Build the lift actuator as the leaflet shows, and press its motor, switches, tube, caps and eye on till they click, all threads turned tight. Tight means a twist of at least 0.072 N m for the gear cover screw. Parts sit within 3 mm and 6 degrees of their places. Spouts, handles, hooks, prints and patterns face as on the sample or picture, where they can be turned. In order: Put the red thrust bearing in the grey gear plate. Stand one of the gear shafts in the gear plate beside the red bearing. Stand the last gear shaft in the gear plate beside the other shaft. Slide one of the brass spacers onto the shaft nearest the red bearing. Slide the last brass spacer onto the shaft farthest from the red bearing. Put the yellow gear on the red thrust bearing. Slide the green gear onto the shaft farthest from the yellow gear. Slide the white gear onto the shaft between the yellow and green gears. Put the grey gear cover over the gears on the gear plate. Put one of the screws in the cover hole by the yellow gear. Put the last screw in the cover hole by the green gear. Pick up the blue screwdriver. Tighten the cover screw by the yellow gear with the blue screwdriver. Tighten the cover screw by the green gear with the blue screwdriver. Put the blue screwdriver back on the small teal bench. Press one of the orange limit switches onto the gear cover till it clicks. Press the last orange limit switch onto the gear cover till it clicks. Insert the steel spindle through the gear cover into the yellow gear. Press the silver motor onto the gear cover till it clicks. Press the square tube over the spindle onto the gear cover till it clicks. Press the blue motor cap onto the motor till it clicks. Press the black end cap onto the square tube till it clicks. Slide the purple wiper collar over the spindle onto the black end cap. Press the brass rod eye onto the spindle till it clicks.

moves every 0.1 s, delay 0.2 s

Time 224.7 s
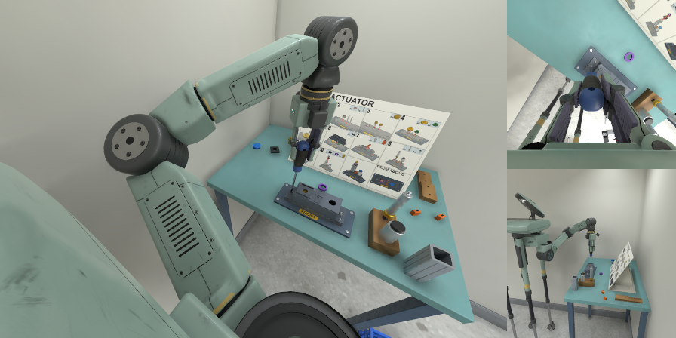C543 R532568346500600501600500501031e455540311

R499502499500555501500e499502501
R499502499500556501500e499501500
R499502500499556501500e500500500
R499502500499557501500e500499499
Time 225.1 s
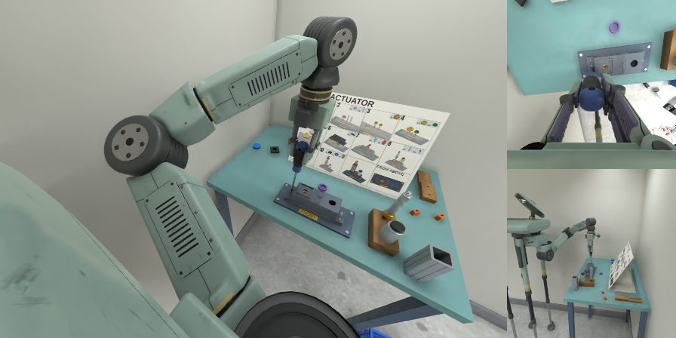C543 R532568346500600501571500430031e455541311

R499502500499556501500e500498499
R499502500499556501500e499498498
R498502501499556501500e500502501
R498502501500555501500e500500500
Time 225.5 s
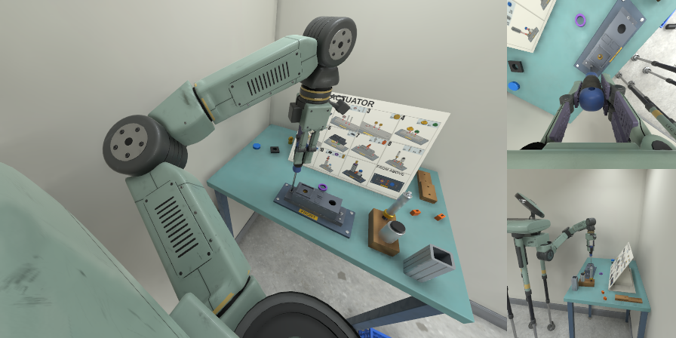C543 R532568346500600500498500400031e455541311

R499502501500557501500e500502501
R499502501500556501500e501500501
R499502501500557501500e501499500
R499502501500556501500e500498499
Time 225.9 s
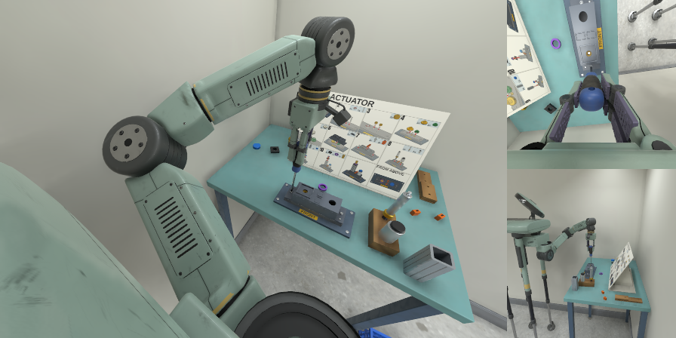C543 R531568346501600500427501432031e455541311

R500502501500555501500e501497499
R500502501500555501500e501497499
R500502501500551501500e501501501
R500502501500534501500
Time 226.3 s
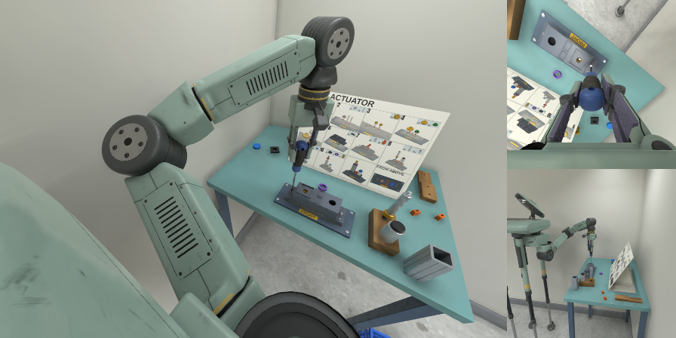C543 R531568346501600500400501505031e455541311

hold
hold
R499502500
R499502500500499500500
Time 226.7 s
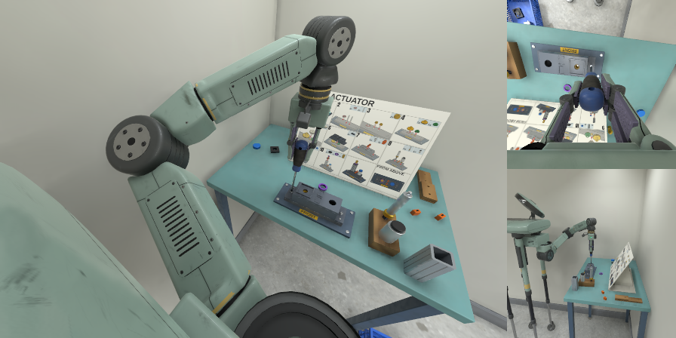C543 R531568347500600500410500544031e455541312

R499499500500494500500
R499497500500486501500
R500496500500470501500
R500497500501455501500e500484491
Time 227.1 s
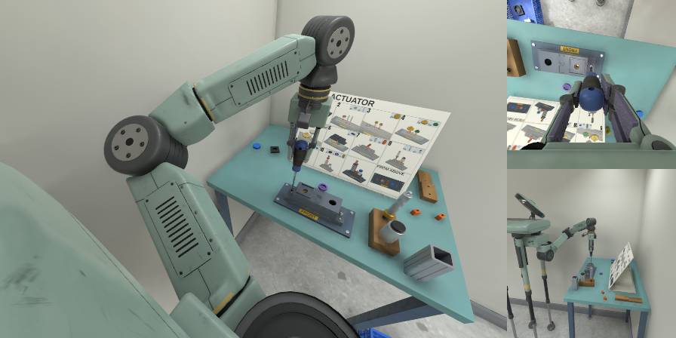C543 R531568346501600500408501538031e455541311

R500498499501446500500e499490493
R500500499500444500500e499497497
R500500499500444499500e499500499
R501500500500445500500e500501501
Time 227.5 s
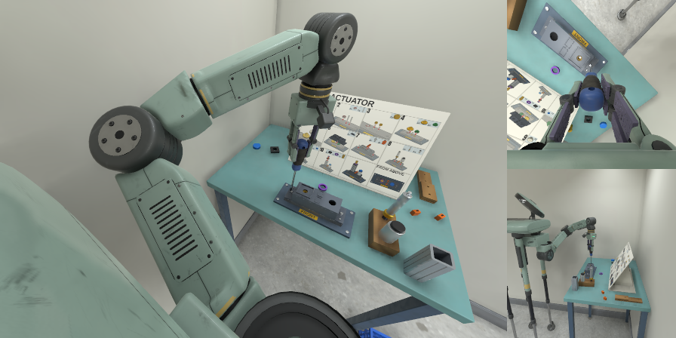C543 R531567346499600500403500475031e455536308

R500499500500445500500e500501501
R501500500500445500500e500499500
R501500499500445500500e499501500
R501500499500445500500e500502501
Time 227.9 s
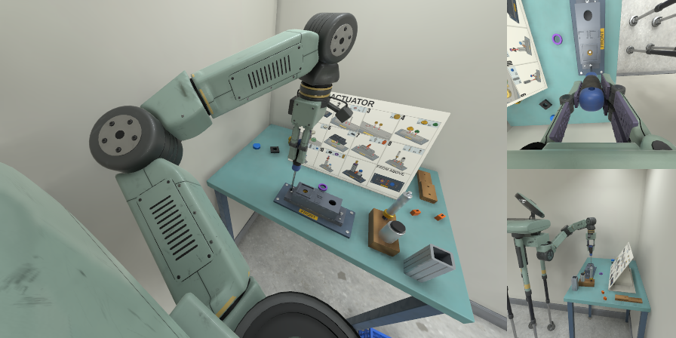C543 R531567346500600500450500413031e455536308

R501500500500444500500e500501500
R500500500500445500500e500498499
R500500500500445500500e500499500
R500499500500444500500e501500501
